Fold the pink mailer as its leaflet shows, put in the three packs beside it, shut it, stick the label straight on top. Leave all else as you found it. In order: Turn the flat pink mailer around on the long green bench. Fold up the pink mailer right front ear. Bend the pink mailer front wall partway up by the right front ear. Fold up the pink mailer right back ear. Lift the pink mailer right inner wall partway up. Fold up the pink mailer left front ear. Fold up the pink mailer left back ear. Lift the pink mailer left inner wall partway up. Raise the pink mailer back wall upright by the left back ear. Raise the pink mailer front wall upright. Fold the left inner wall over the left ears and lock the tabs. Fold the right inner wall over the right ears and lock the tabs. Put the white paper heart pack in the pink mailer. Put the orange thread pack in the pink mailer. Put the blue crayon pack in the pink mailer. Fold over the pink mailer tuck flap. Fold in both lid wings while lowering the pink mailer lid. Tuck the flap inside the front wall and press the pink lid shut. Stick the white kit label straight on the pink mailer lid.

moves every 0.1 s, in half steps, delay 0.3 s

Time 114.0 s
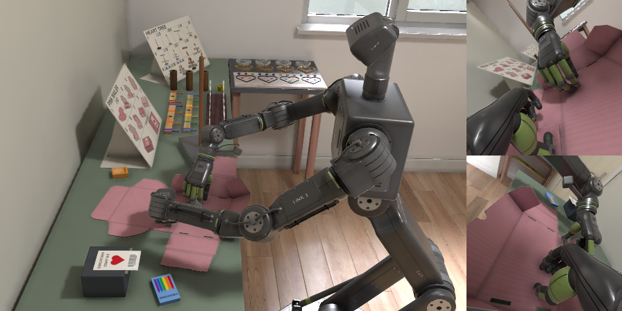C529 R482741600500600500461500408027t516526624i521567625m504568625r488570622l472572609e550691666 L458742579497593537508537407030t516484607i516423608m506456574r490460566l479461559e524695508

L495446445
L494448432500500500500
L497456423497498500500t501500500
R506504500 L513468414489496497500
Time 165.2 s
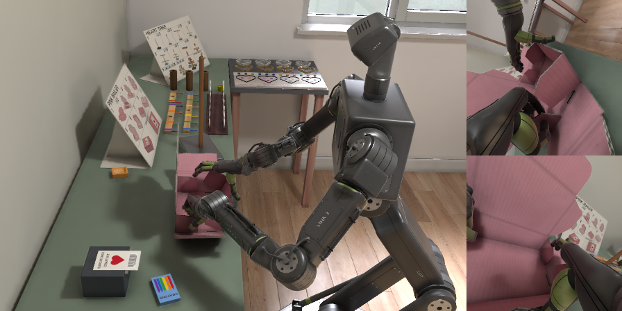C529 R492733605469595500413472540096t512464607i521630607m504631609r487631604l469625583e567710659 L476738560451586512495511401000t516462607i519449609m506454561r490457556l478458551e543700473

R483504494497500491500
R492508494497500491500
R493508496497502491500t505501501
R493508496497502491500
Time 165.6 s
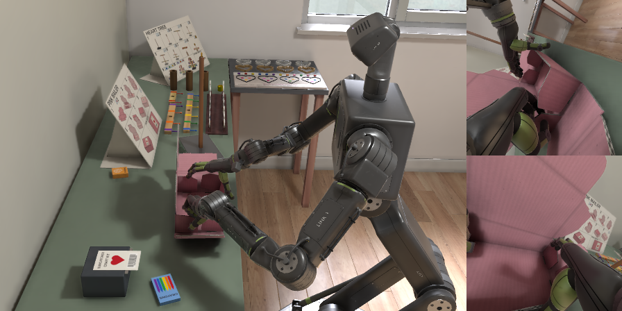C529 R487733604476597497411480541096t514463606i521630607m504631609r487631604l469625583e563709657 L476738560451586512495511401000t516462607i519449609m506454561r490457556l478458551e543700473

hold
Rr500499501
Rt503502501
Rt502502502r501499502
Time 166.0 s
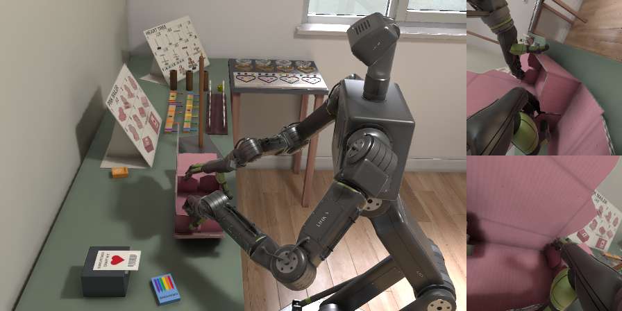C529 R486734604481598495410485541096t516463605i521630607m504631609r487632603l469625583e562709656 L476738560451586512495511401000t516462607i519449609m506454561r490457556l478458551e543700473

hold
L506522500
R497506497500500497500t501502501 L506516500
R499506499499500496500r502498501 L506512500
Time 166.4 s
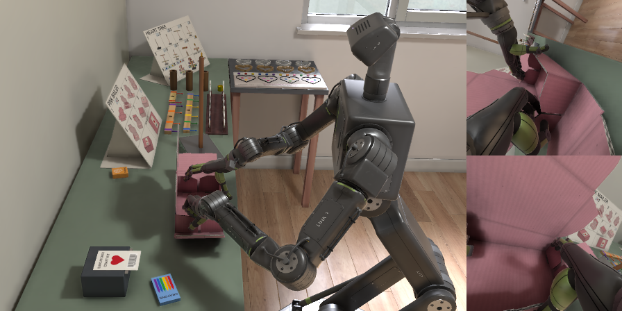C529 R486734603481598495410485541096t516464606i521630607m504631609r487632604l469625583e562709655 L476738560451586512495511401000t516462607i519449609m506454561r490457556l478458551e543700473

L506510500
Rr502497501
Rt501502502r502497502
Rt500502502m499500499
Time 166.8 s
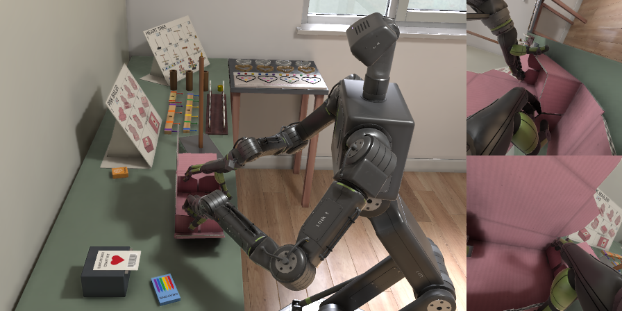C529 R486734604482598494410487542096t516463606i521630607m504631609r487632604l469625583e562709655 L476738560451587512495510401000t516462607i519449609m506454561r490457556l478458551e543699473

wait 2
Rr502497502 L506512500
L506516500
R500500497504500504500 L506518500
R502496496508502509500 L507520502
R502494496514502503500t500501501
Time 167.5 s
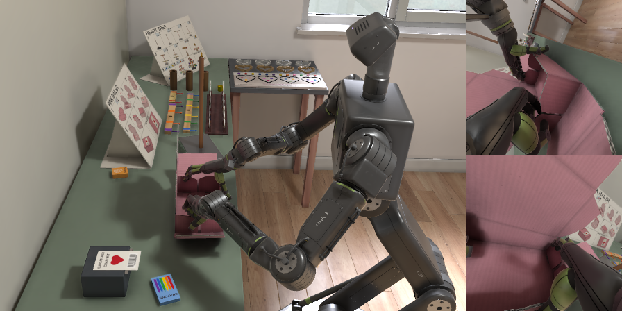C529 R486734603483598494410487542096t515464606i521630607m504630608r487631604l469625583e562709655 L476738560451586512495511401000t516462607i519449609m506454561r490457556l478458551e543699473

R502496496520500495500
R500498497523500489500r500500499e468486481
R501498499526500487500t502500500r499502499
R501498499525500485500t503500500
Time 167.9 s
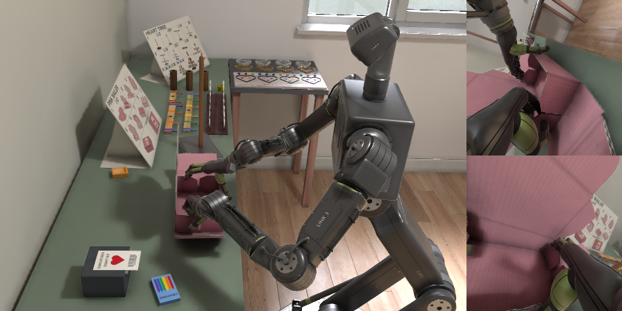C529 R486733603481598503411481541096t514464607i521630607m504630608r489629606l469625583e560709653 L476738560451586512495511401000t516462607i519449609m506454561r490457556l478458551e543700473

R501500499522500485500r499502499
R500502497512500486500
R500504497502500490500t503500500
R501506499497500491500
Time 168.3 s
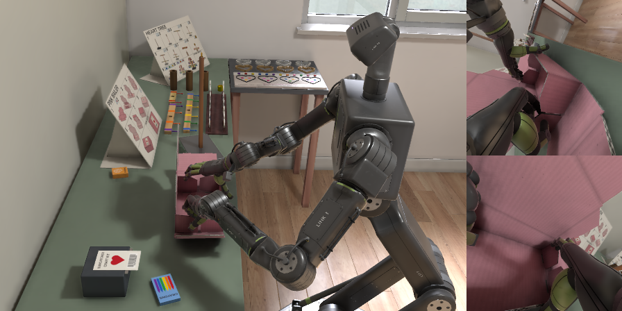C529 R487733604490598520409483538096t514464606i521630607m504630608r488631605l469625583e554706649 L476738560451586512495511401000t516462607i519449609m506454561r490457556l478458551e543699473

R501506499497500491500t504500500
R501506499499500493500
hold
Rr500498501
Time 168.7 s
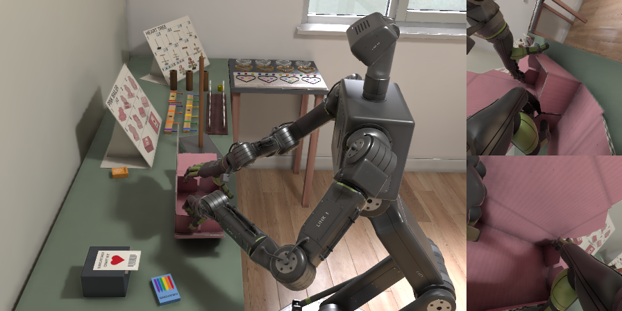C529 R487734604496598519408489537096t514464606i521630607m504630608r488632604l469625583e553706648 L476738560451586512495511401000t516462607i519449609m506454561r490457556l478458551e543699473

Rr500498502
hold
Rr500497502
Rt504501501 Lt503484490i503515489
R500506500499502496500 L504516502t501496498i501504498m500500501
Rr501497502 L504512502t500502500i500499500
R501506501499502493500r501497503 L504508502t500504500i499496501
L503502500t501506500i499491500m500501502r500501501l500500501
R503508500r500495504 L501486499t500517499i498481499m500501506r500502504l500500503
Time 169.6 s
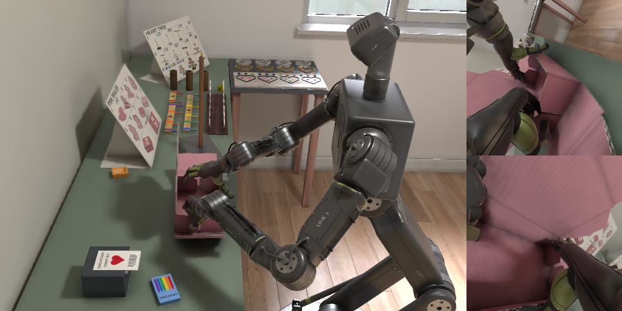C529 R487734604497598519408490537096t515463606i521630607m504630608r487632603l469625583e553706648 L476738560451587512495511401000t516463607i519449609m506453561r490457556l478458551e543699474

Rt500501501 L503468500t500511499i498485498l500501503
Rt499501501r501492505 L506450500t501506500m500502507r500502506l501502505
Rt498502501r501492506 L507438496500496497500t501499500m500502507r500500504l500501503
Rr501491506 L512430486499488493500m500501506r500500503l500500503
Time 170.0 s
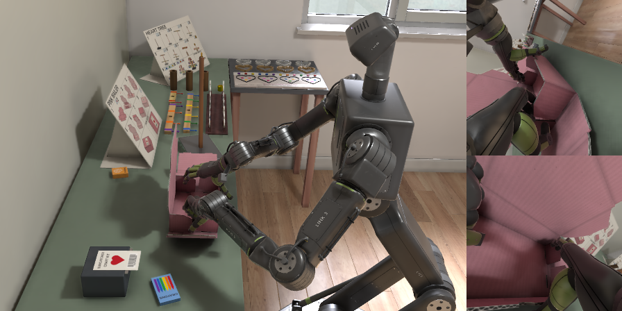C529 R487735604498598519408491538096t518463606i521630607m504630608r487634602l469625583e553706647 L477737560452587512494510401014t516474607i518435609m506455565r490458558l478459553e542699473

Rt498501500r502490506 L515430478499482487500m500500504r500500502l500500502
Rr502490507 L517432471499478484500r500501503
Rr502489507 L515440467499476484500r500500502l500500501
Rt499502501r502489507 L514452474499480487500r500500502l500500501
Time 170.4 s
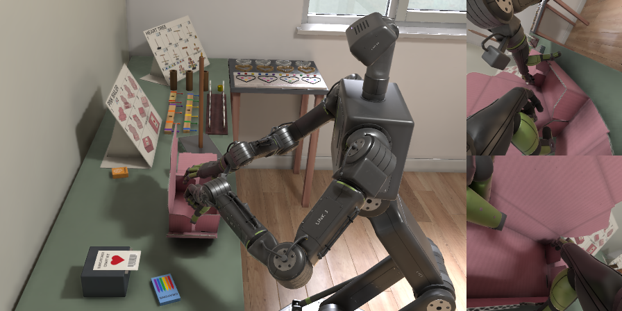C529 R487735604498598519408491538096t517463606i521630607m504630608r487634602l469625583e553706647 L479724558455589509500510401017t517476607i517430608m506456573r490459563l478460557e540694470

Rr502488507 L511468482499486490500
Rt498502502 L506484492
Rr502488507 L501494499l501501501
Rr502488507
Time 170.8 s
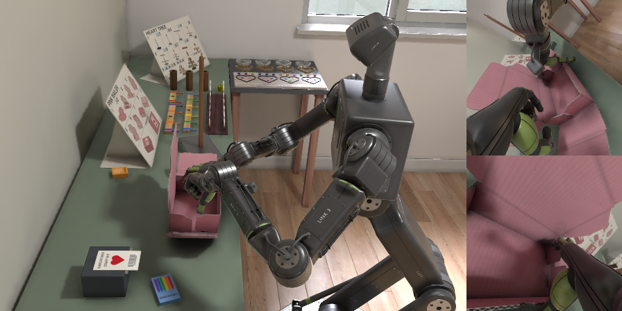C529 R487734604498598520408490538096t516463605i521630607m504630608r487633603l469625583e553706647 L482712551463593502517509402017t517476606i517430608m506456574r490460566l478460558e540690466

Rr502489507
Rr502489507
Rr502489507
hold
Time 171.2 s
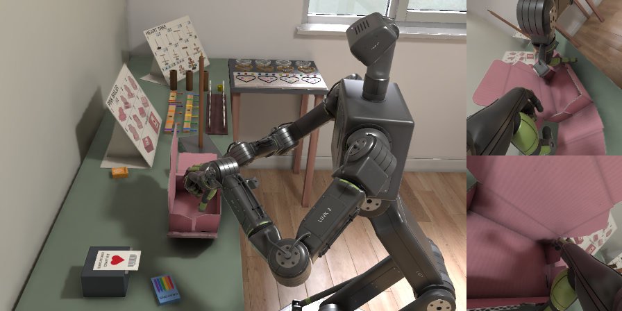C529 R487734604497598520408490538096t514464606i521630607m504630608r487631604l469625583e553706647 L482711551465594502518509402017t517476606i517430608m506456574r490460566l479461559e540689466

Rt500501500 L501498504
Rt501501500
Rr502490507
hold
hold
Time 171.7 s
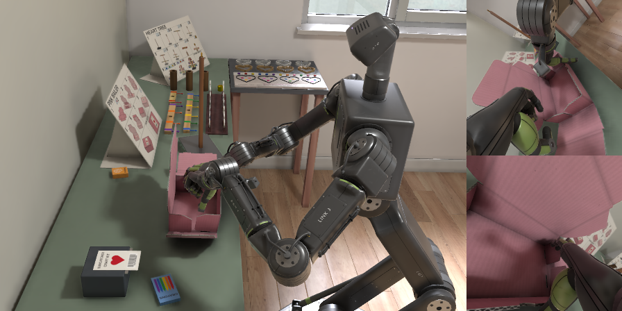C529 R487734604497598520408489538096t515463605i521630607m504630608r488631604l469625583e553706647 L482711551465594502518509402017t517476606i517430608m506456574r490460566l479461560e539689467

Lt500501502i500499503m500500502
Lt501508511i499490513m499499516r500501506l500500502
Lt501521517i501476517m498485536r499495532l501503517
Rt500501501 Lt501530514i504469512m498453547r495466553l498486542
Lt500527506i504479504m499441534r497442548l493453545
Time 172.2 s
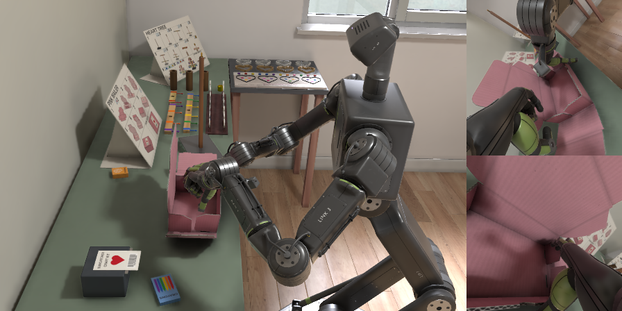C529 R487734604497598520408489538096t515464606i521630607m504630608r488631605l469625583e553706647 L482711551465594502518509402024t518480613i516424617m506457583r490461570l479461561e539689467

Lt498516501i504491501m500452515r499443524l492437526
Lt497507499i502496499m500479501r499468505l494451504
Rr501490506 Lt498503499m500492499r501484498l500478495
Lm500497500r500491499l501492496
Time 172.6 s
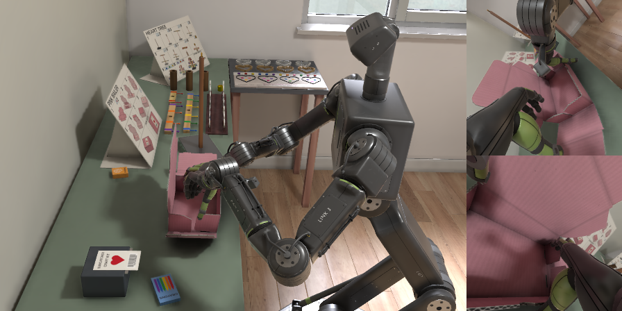C529 R487734604497598520408489538096t515464606i521630607m504630608r488631605l469625583e553706647 L482711551465594502518509402094t518509624i520398625m504402626r487411624l473422610e539689467

Rt500501500 Ll500494497
Rt500499500 L500500500t499493501i500506501m500506500r500503499l500501501
R504508502496502493500t500499500r502490505 L499498487504500499500t499483501i500517501m500512500r500512499l500506503
R501508499496506493500t500500501 L498498474510500499500t500483501i500516501m500512500
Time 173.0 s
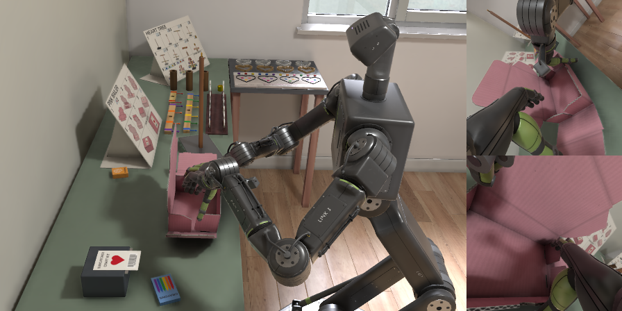C529 R487734604497598520408489538096t515464606i521630607m504630608r487631605l469625583e553706647 L482711551465594502518509402096t516512623i521395624m504394625r488394622l472398603e539689467

R500510494499510493500t499501500r501490505 L496498457514502498500t500487500i500513500m500512500r500512500l500507503
R500510492499512493500 L495500445519504496500t500486500i500513500m500512500r500513500l500507503
R500510494496512493500t500501499 L494500438520504498500t500492500i500512500m500512500r500513500l500512503
R499502496496508496500t501500500r500502500 L494498438520504498500t500492500i500506500m500512500r500512500
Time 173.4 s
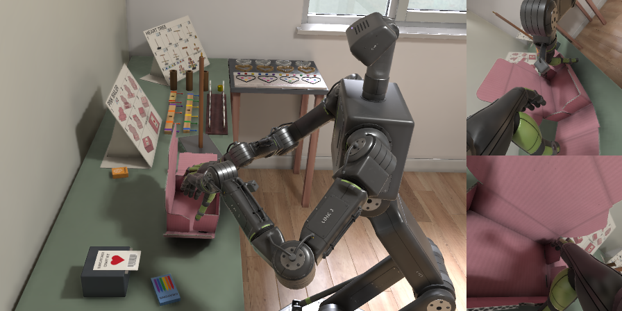C529 R486734603498598520410489542096t515463606i521630607m504630608r488630604l469625583e552706645 L481711546466594508518515403070t515494624i521412625m504407625r488406621l472404606e544688462

R501498499r499508496 L495496439520504498500t500496500i500504500m500505500r500505500l500511500
Rr499508495 L495498442520502498500m500505500r500504500l500504500
Rr499505496 L495504445521502496500t500493500i500505500m500501500r500502500l500504500
L495508447521504496500t500499500i500501500m500503500
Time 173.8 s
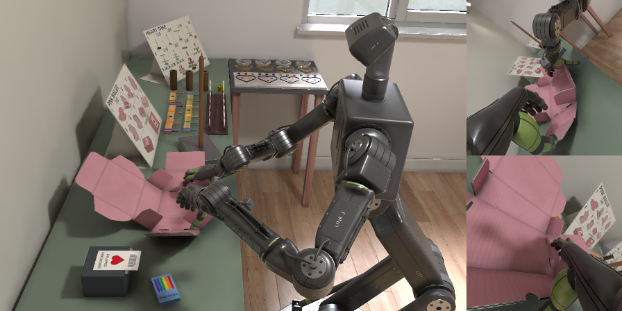C529 R486736602502598519412493547096t514464606i521630607m504630608r488625608l469625583e551706642 L479711532468592523516529406048t515485624i521422625m504421625r488421621l472417610e553685453

L496514455520504498500t501489498i500506499m500503499
Rr500501500 L498522463521504499500t500502500i500498500m500501500
L501534475520504498500
L501542483520504498500
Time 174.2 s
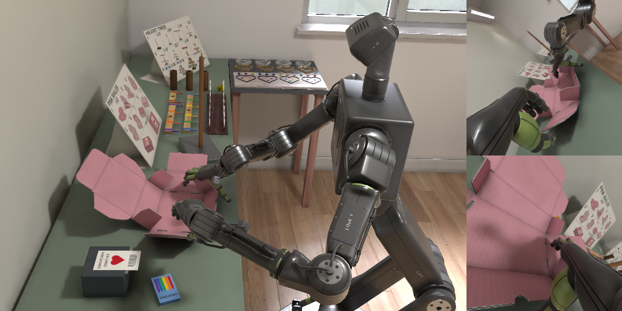C529 R486736602502598519412493547096t515463606i521630607m504630608r488630604l469625583e551706642 L477713521471588538515543411040t515480624i521426625m504424625r488423621l472421609e559687450

L500538492517502498500
L502530496511502498500
L503514500
L503502500501500501500
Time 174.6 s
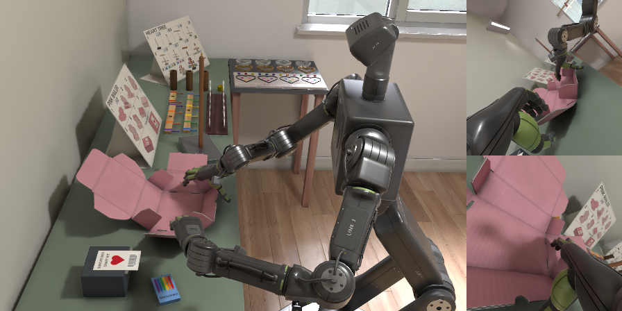C529 R486736602502598519412493547096t515463606i521630607m504630608r488631604l469625583e551706642 L477721517473582551514556418043t515482624i521424625m504424625r488423621l472421609e562694454

L503498500
hold
hold
hold
